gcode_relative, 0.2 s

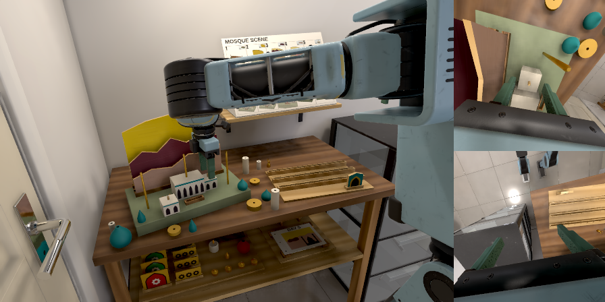R 341 -132 279, 0 0 -100, 0 100 0, 110. L 428 497 97, 0 0 -100, -98 -17 0, 55. Base. Camera -337 633 513, 88 -23 -41, -28 -96 -5

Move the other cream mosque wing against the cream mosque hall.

T2 G91 G1 X-4.9 Y-0.4 Z39.6
